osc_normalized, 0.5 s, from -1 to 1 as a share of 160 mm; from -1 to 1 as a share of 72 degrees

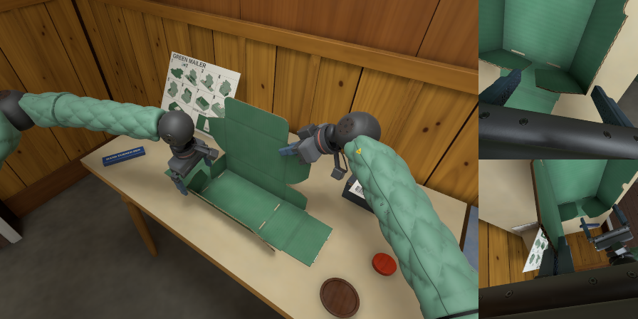R 870 -106 204, 2 77 -64, -100 2 0, 3. L 734 113 84, 16 0 -99, -99 -5 -16, 110. Base. Camera 361 -347 697, 57 45 -69, 60 -80 -2

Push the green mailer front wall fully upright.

[0.000, 0.000, 0.000, 0.000, 0.000, 0.000, 1.00, 0.102, -0.013, -0.002, 0.000, 0.000, 0.000, -1.00, 0.000, 0.000, 0.000]
